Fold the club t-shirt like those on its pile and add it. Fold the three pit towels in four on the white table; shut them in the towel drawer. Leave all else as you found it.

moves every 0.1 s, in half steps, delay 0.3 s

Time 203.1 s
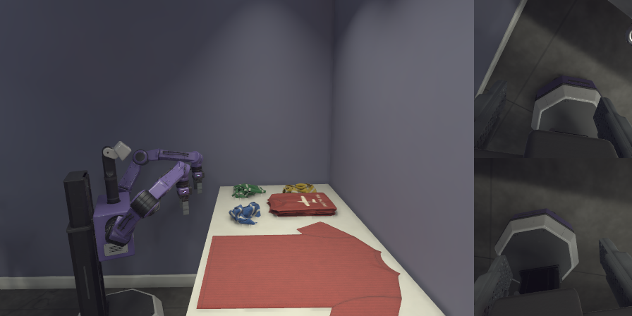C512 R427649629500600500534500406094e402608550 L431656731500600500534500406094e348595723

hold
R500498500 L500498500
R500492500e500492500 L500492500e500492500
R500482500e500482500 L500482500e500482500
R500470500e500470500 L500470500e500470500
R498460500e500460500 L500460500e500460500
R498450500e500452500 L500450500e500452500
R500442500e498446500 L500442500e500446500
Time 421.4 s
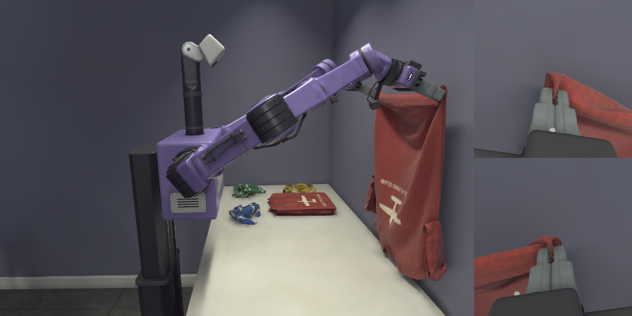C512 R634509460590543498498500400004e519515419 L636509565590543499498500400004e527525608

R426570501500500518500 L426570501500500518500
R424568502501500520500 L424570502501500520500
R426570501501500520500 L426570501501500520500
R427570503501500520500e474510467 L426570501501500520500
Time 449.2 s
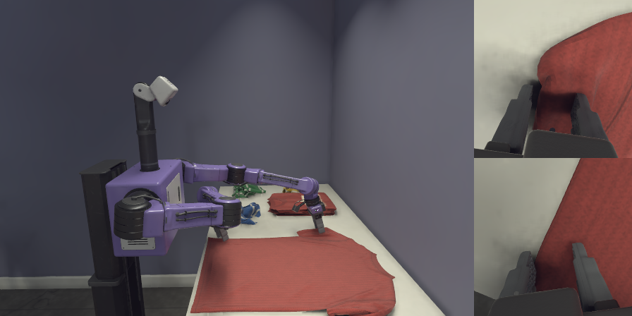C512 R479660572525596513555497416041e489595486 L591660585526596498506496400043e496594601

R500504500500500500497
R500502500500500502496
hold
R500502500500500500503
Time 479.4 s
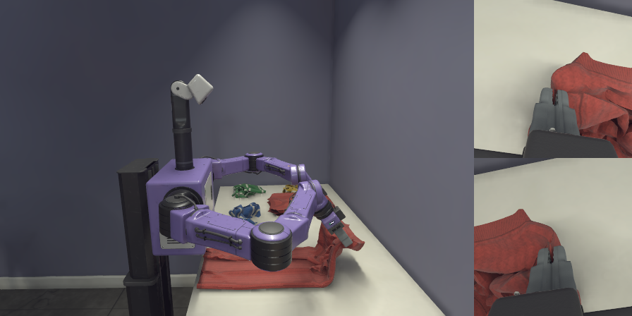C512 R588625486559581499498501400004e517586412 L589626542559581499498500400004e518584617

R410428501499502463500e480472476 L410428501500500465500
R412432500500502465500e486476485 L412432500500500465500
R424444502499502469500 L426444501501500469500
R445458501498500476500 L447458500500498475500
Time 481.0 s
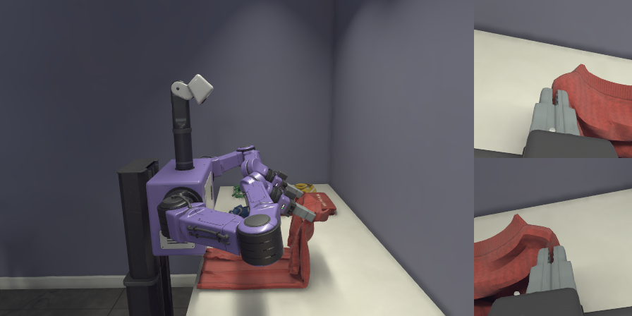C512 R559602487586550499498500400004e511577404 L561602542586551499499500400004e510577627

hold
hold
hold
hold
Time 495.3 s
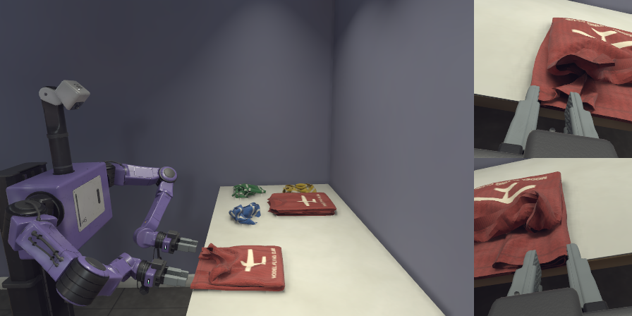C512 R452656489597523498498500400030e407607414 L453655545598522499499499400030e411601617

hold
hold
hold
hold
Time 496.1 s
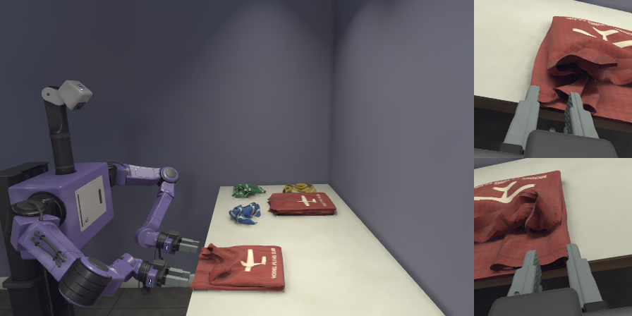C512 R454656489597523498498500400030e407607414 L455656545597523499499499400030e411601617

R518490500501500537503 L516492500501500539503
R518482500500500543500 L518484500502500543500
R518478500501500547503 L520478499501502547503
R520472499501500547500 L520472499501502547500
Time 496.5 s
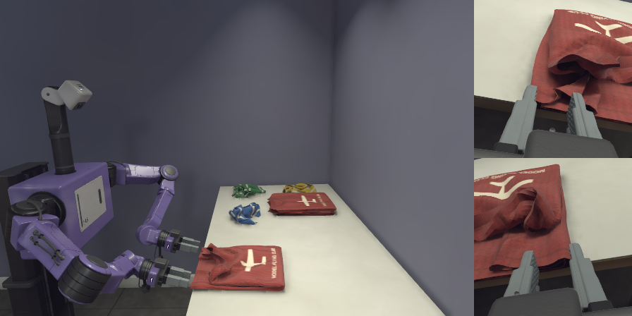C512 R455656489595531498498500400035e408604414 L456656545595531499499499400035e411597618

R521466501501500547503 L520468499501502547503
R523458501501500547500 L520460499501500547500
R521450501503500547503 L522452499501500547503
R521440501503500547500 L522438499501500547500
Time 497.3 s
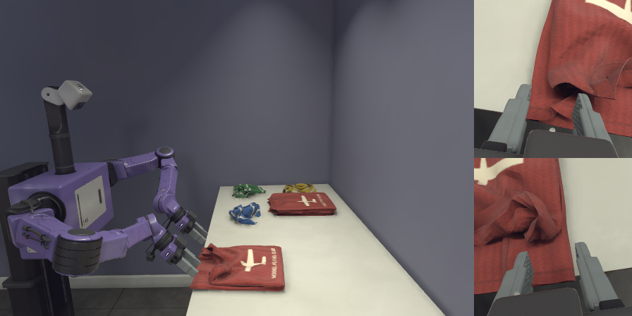C512 R462647488570572498498500400047e408584410 L463647545570572499498501400047e409575622

R513410501501500547503e511450528 L514408497499500548503e506454472
R511402502503500549500e513448536 L510402498501500547500e510456465
R509394502501500549500e515446544 L510396498501500547500e512454456
R507388503503500547500e514442552 L507390496499500548500e514452447
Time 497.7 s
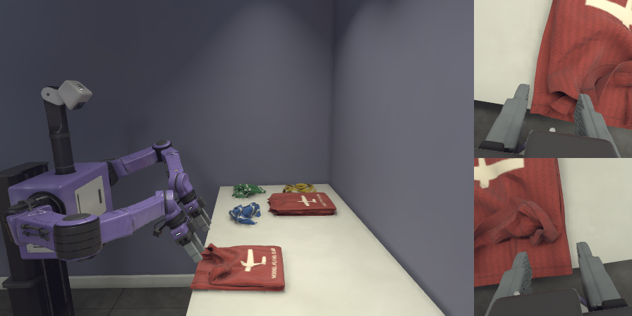C512 R466632488545589499498499400050e409575412 L467632545545589500498501400050e408566620

R505388503502500545500e514442558 L505388497499500548500e515452441
R502404501501500539500e511450553 L501402498499500539500e512460446
R500426502501500529503 L500426498501502529503
R500456502 L500458498500500516500
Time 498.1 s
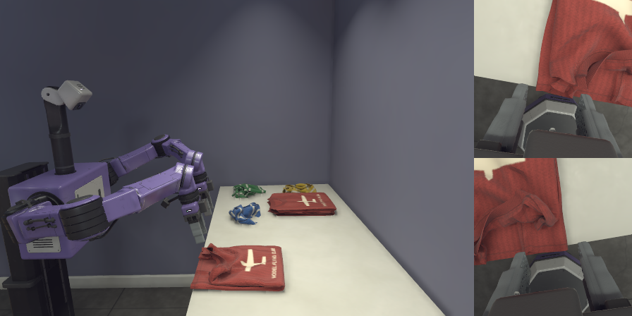C512 R468615488519598499498500400053e411566418 L469615545520598500498501400053e410559613

R500480502500500508500
R500494500
L500498500
hold
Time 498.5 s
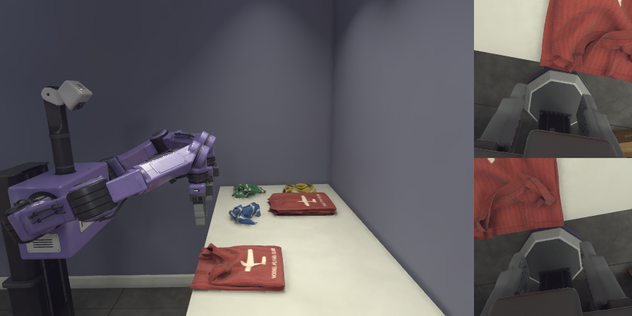C512 R468602489501600500498500400056e413559426 L469602545501600500498500400056e412553606

hold
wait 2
R494520499500500502503 L492522500500500502503
R485544497501500506507 L485544499501500506507
R476576495500500510500e503536479 L476576502500502510500e509530512
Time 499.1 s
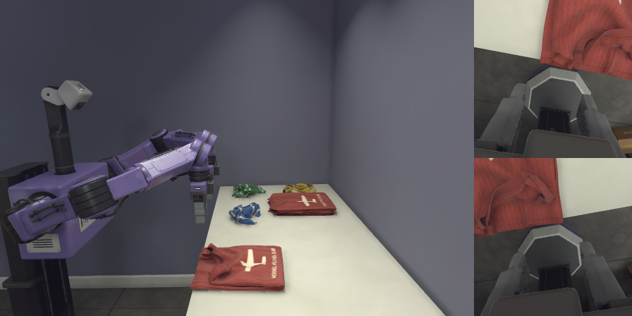C512 R468601489500600500498500400056e413559427 L469601544500600500498500400056e412553605

R470598495501500512505e507548476 L471596501501500514505e512542516
R466612494499500515500e507556476 L465610500500500516500e514548515
R464610494500500516500e506554480 L465610500500500516500e511548514
R470592495501500514500 L469592501499500513500e511542510
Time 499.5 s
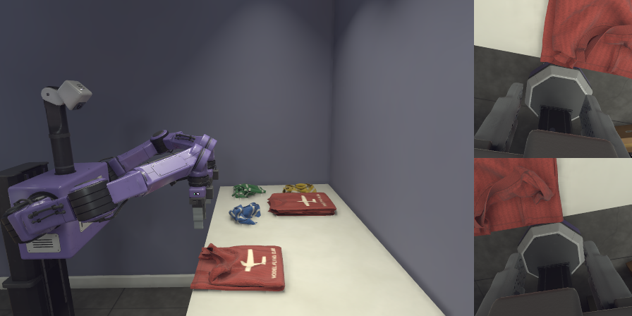C512 R466607488497600500498500400063e413561425 L467607544497600500498500400063e412555606

R476568495500500510500 L476568502500500510500
R485538497 L485538499
R493518497500500502503 L492518500500500502503
hold
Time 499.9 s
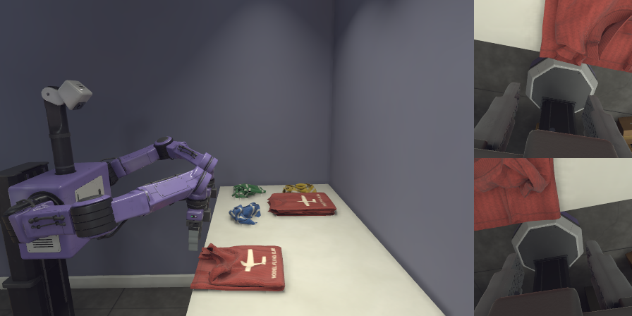C512 R461625487489599500498500400068e414570422 L462625545488599500498500400068e415562608

hold
hold
hold
hold
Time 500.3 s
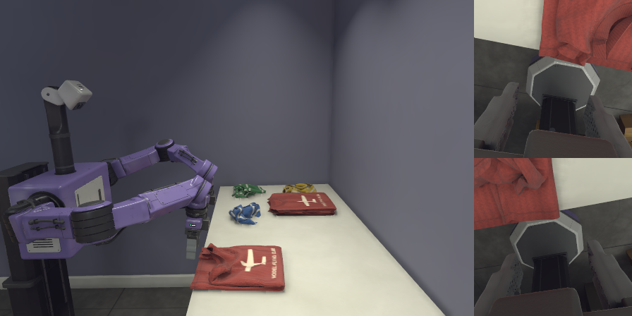C512 R459630487486599500498500400071e414572421 L460630544486599501498500400071e415564609

R498504500500492500500 L500504500500508500500
R498508500502482500497 L500508500498518499497
R498514500501470498500 L500514502498530499500
R500518500501462498500 L499518504497538497500
R500520500503458497500e504528499 L499520504497542497500
R498522500503456497496 L499522502497544497496
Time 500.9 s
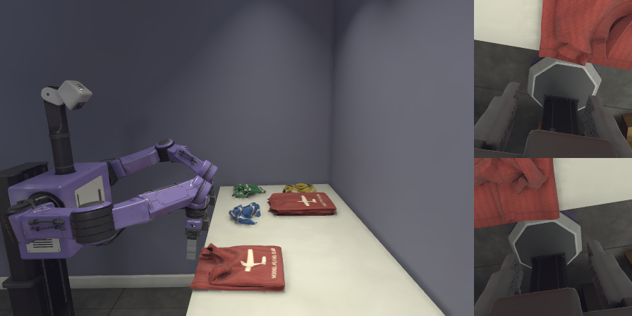C512 R459630487486599500502500400068e414573421 L460630545486599501494500400068e415565609

R498524500503456497500 L499522502497544497500e504530507
R500522500503454495500 L499522502497546497500
R500522500503454495500 L499522504497546497500
R499522502503454497497 L499522504498546499497
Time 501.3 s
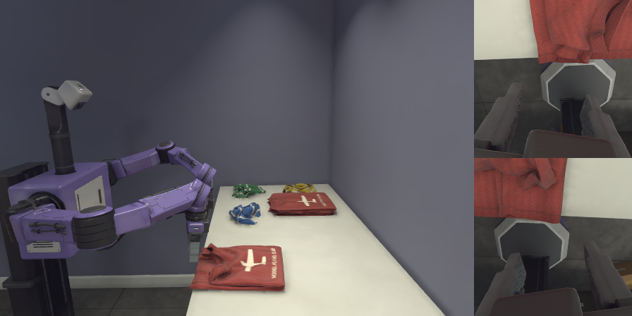C512 R459633487488599499521502402064e415576421 L460633545488599502475499403064e415568610

R498522500503456497500 L499522502497544497500
R498522500501456498500e499528496 L500522502497544497500
R498522500503456497500 L500522502495544497500
R499522502503454497497 L499522504495544497497
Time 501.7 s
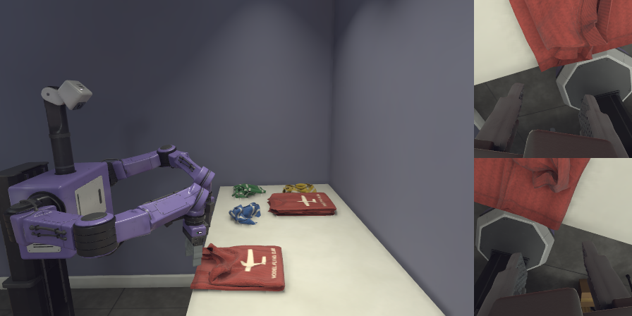C512 R459637487491600498549503413061e415580420 L460637546491600503447498415061e416572611

R500522500503454495500 L499522504497546497500e496526511
R500522500503456495500 L499522502497546497500e498528509
R500522500503456495500 L499522502497546497500e498530509
R498522500501456498496 L499522502497544497496
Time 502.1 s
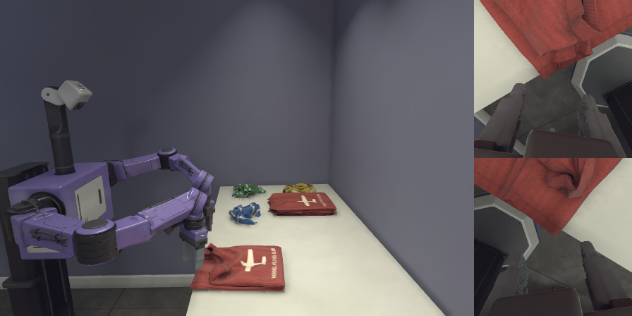C512 R459641487493600498570503429058e415585419 L460641546493600503427497431058e415576612

R499522502501456498500e498526500 L499522502497544497500
R499522502503456497500e495530497 L499522502497544497500
R499522502503454497500e495530497 L500522502497544497500
R500522500503454497497e495526497 L500522502497544497497
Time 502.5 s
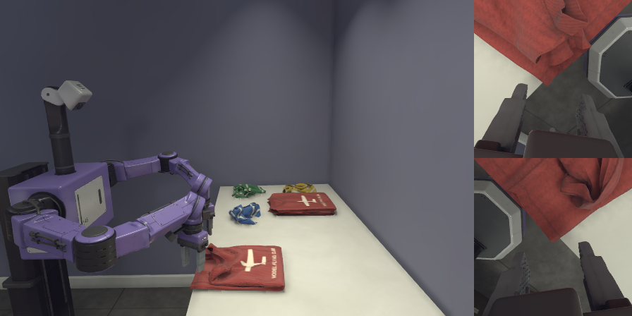C512 R459645487496600498586503449054e414588419 L460645547496600503412498453054e415580614

R498524500503454497500e492526494 L499524502497546497500
R499522502503458497500e493526496 L499522502498544499500
R499518502501464498500 L499518502498536499500
R499512502501474498500 L500512502498526499500
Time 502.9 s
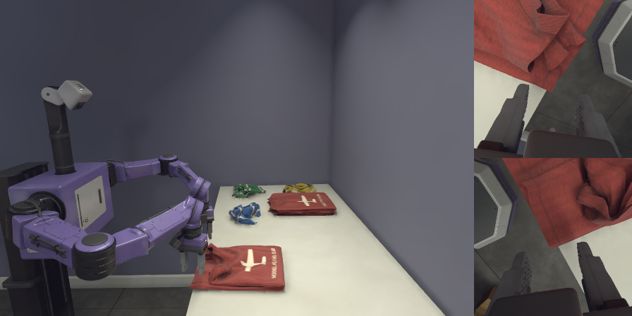C512 R458648487498600498596502474051e413593418 L460648547498600502403499477051e414584615

R500506500501484498500 L500508500498516499500
hold
hold
hold
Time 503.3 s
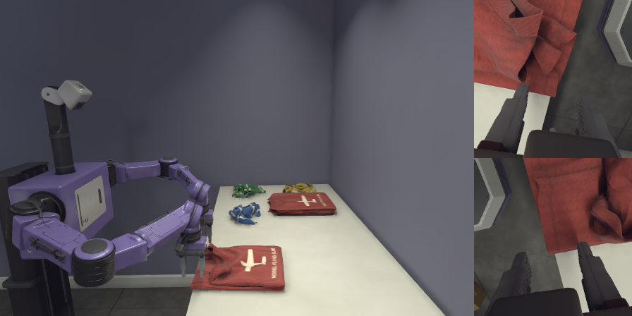C512 R458652488499600499600501495051e412597418 L460652547500600500400500499051e414587617

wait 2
R500508500 L500508500
R500518500 L500518500
R502532500 L500530502
R502538500500502500500 L500538502
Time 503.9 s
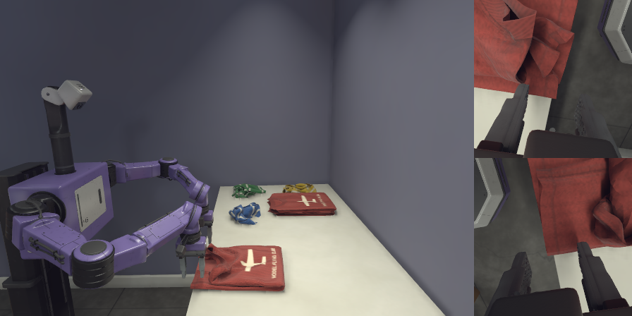C512 R458652488500600500600500499051e412597417 L460652547500600500400500503051e413587617

R502536501 L502536501500498500500e501522496
R500528502 L502528500
R500522500 L500522500
R500520500 L500520500
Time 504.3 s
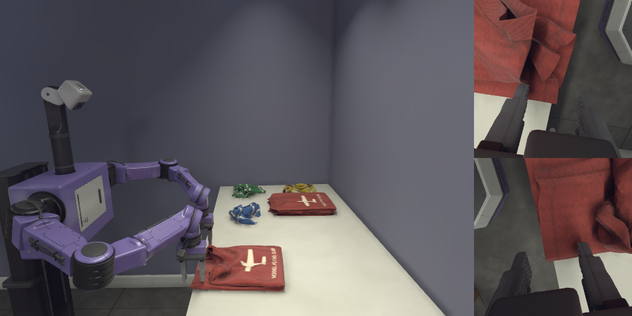C512 R459656488500600500600500498051e412599418 L460656548500600500400500502051e413589617

R500520500 L500518500
R500518500e497516503 L498518500
R494512499 L494512499
R487506499 L486508501
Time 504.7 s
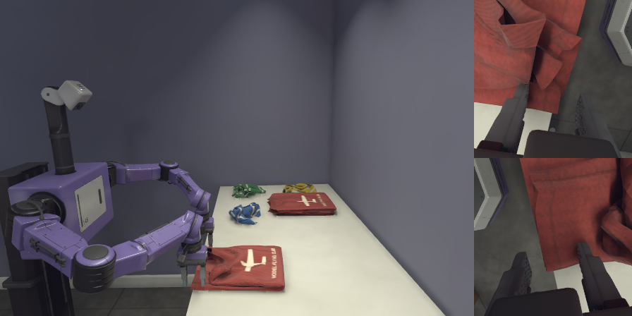C512 R459661488500600500600500498051e412601418 L460661548500600500400500502051e413592616

R479506499 L478506501
R471504501 L471504501
R465504500 L467502500
R465504500 L467502500e491504513
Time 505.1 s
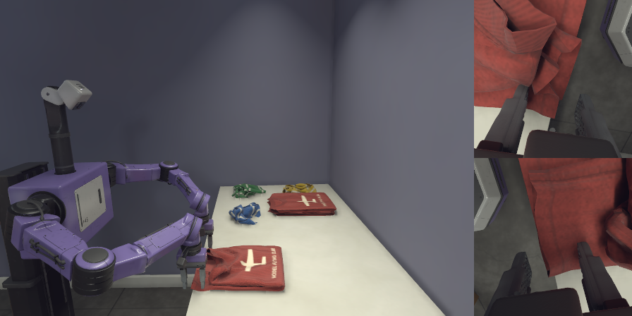C512 R458662488500600500600500498051e411602418 L459662548501600500400501502051e413592616

R471504499 L471502501
R478504501 L478502501
hold
R492504500
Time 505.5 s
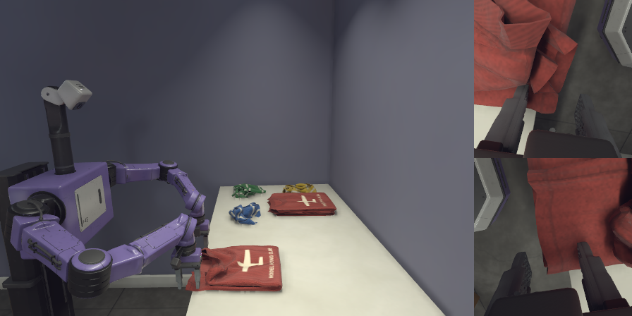C512 R453663488501600500600499498051e410602416 L455663548501600500400501501051e412592618

hold
hold
hold
hold
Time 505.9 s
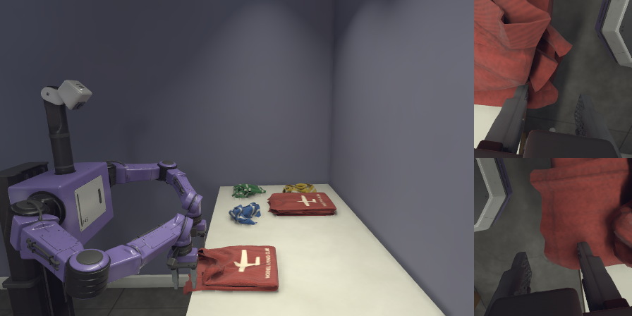C512 R451663488501600500600499498051e409602415 L452663548501600500400501502051e411592620

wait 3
R498488499501500504500 L496488499
R497470497505500503500e495492489 L494472499497500503500
R500444498509500502500e494484485 L496450499492500502500
R504428501513500501500e494480483 L499436496488502503500
R527428508517500502500 L507436486484502502500
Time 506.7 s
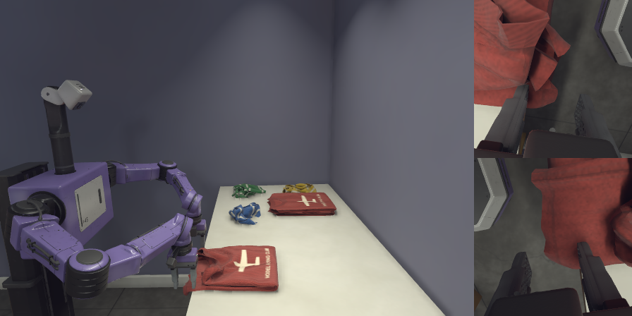C512 R450662488500600500600500498051e409602415 L452662548500600500400500502051e411592620

R551442515517500502500 L517448477482500502500
R573456520516500500500 L526462471482500500500
R581468522515500501500 L531470468484500500500
R583472521514500499500e524500540 L531476468485500499500
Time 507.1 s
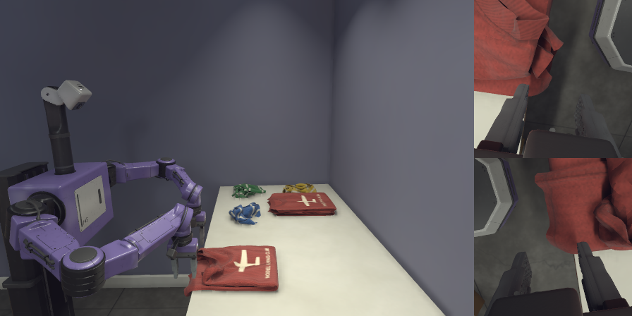C512 R453651488499600508600501498051e409599412 L452652546499600493400499502051e409589622

R581474520512500499500e525502545 L531478468488500501500
R568480517510500498500 L526482473492500500500
R550488513508500498500 L520488479494500499500
R530492507 L512492489
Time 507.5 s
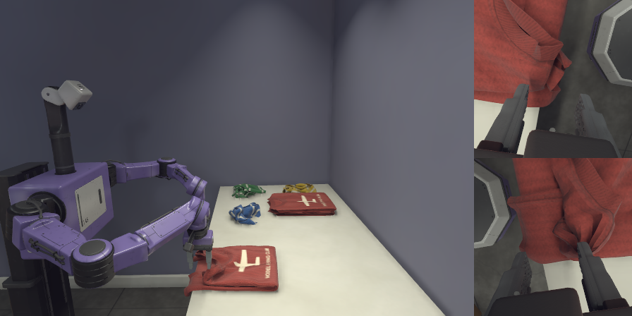C512 R466645492499599516600502498051e412597418 L457647541499599483400499502051e411588621

R514496505
hold
hold
hold
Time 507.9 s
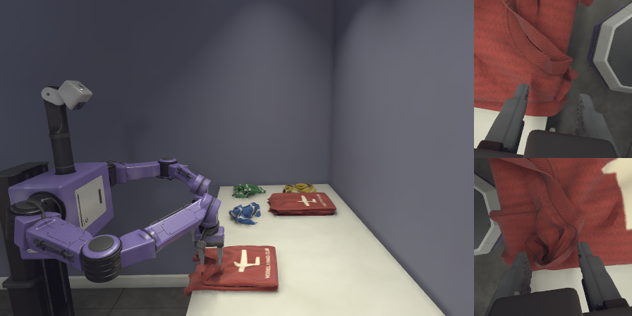C512 R474643494499598521600501498051e415597423 L460645538499598480400499502051e413588618

hold
R506504501 L496506493
R513508503 L492512483e504510493
R522514505 L489522472e509516486
R529520508 L488530466e508522484
R527528508500500498500 L490538467498498500500
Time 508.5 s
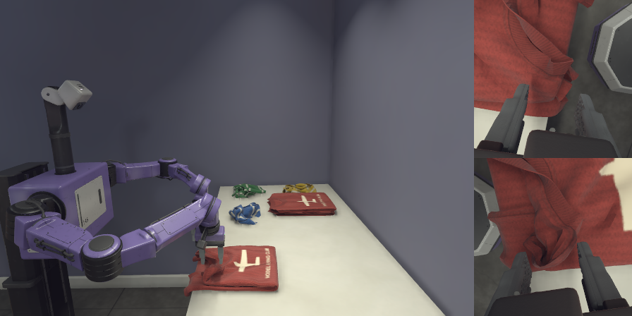C512 R474643494500598521600501498051e415597424 L460645538499598480400500502051e413588618

R520534508 L491544471
R512540507e499524515 L493548481
R506542507 L495550487
R501538504 L498542492
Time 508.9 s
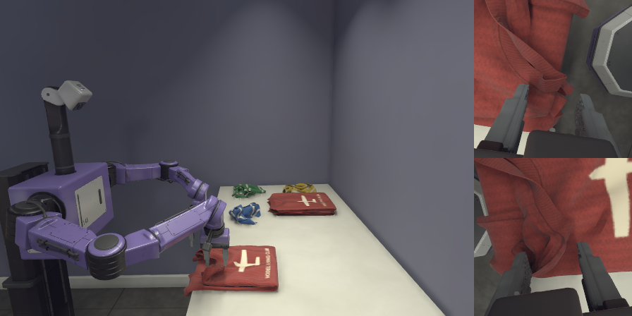C512 R478645495499598521600501498051e417598427 L458649534499598480400500502051e414591615

R500528502 L499532496
L500518498
L500510500
R500502500
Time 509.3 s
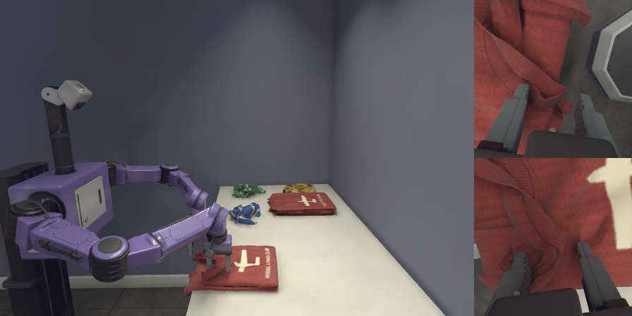C512 R480652496500598520600500498051e417601430 L457657530499598479400499501051e415594613

hold
R500500500500500500497
R500500500
L500500500500500500497
